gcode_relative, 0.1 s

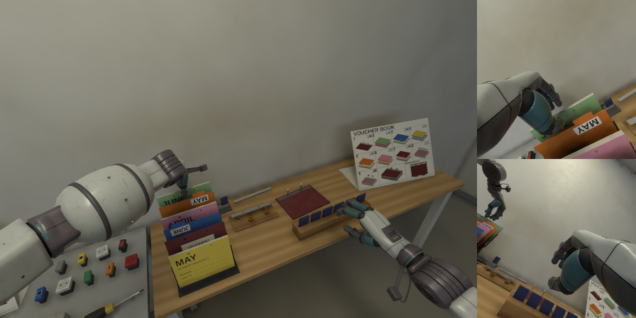R 496 -424 227, 82 -4 -57, 57 -3 82, 33, tips 22 32 154, 33 85 155, 9 85 154. L 898 -6 283, 20 -2 -98, -97 11 -20, 27, tips 22 -34 153, 33 -80 155, 9 -82 154. Base. Camera 187 51 822, 77 -32 -55, -45 -89 -10

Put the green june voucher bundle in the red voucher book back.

T1 G91 G1 X0.0 Y0.0 Z0.0 A0.0 B0.0 C0.0 S33.3
T2 G91 G1 X0.0 Y-0.2 Z-4.9 A0.4 B1.1 C0.0 S18.6
T2 M100 (thumb) 0.0 -0.9 0.0
T2 M100 (index) 0.0 1.1 0.0
